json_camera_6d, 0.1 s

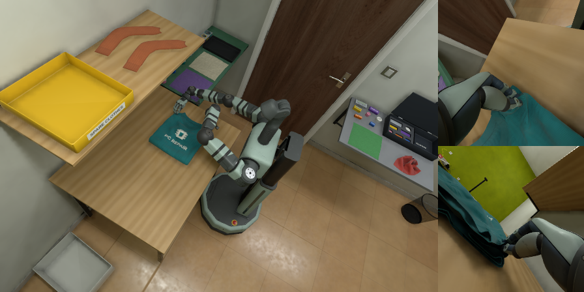R -290 -230 1741, -49 85 20, -22 11 -97, 0, tips 11 31 105, 16 42 105, 2 42 106, -11 38 102. L -72 -98 1703, -44 71 55, -48 33 -81, 0, tips 13 -29 106, 17 -42 105, 6 -41 107, -10 -39 103. Base. Camera 1429, 20 -51 -83
{"right": {"position": [-0.290, -0.230, 1.741], "rotation": [0.845, 0.518, -0.132, -0.218, 0.109, -0.970], "gripper": 0.000, "thumb": [0.011, 0.031, 0.105], "index": [0.016, 0.042, 0.105], "middle": [0.002, 0.042, 0.106], "ring": [-0.011, 0.038, 0.102]}, "left": {"position": [-0.072, -0.098, 1.703], "rotation": [0.757, 0.622, -0.199, -0.482, 0.326, -0.813], "gripper": 0.000, "thumb": [0.013, -0.029, 0.106], "index": [0.017, -0.042, 0.105], "middle": [0.006, -0.041, 0.107], "ring": [-0.010, -0.039, 0.103]}, "base": [0.000, 0.000, 0.000]}

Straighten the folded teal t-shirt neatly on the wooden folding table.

{"right": {"position": [-0.287, -0.237, 1.730], "rotation": [0.845, 0.519, -0.131, -0.217, 0.109, -0.970], "gripper": 0.000, "thumb": [0.015, 0.055, 0.094], "index": [0.016, 0.028, 0.099], "middle": [0.004, 0.034, 0.102], "ring": [-0.011, 0.038, 0.102]}, "left": {"position": [-0.069, -0.106, 1.692], "rotation": [0.768, 0.611, -0.191, -0.466, 0.329, -0.821], "gripper": 0.000, "thumb": [0.015, -0.057, 0.094], "index": [0.016, -0.027, 0.099], "middle": [0.004, -0.032, 0.102], "ring": [-0.010, -0.039, 0.102]}, "base": [0.000, 0.000, 0.000]}
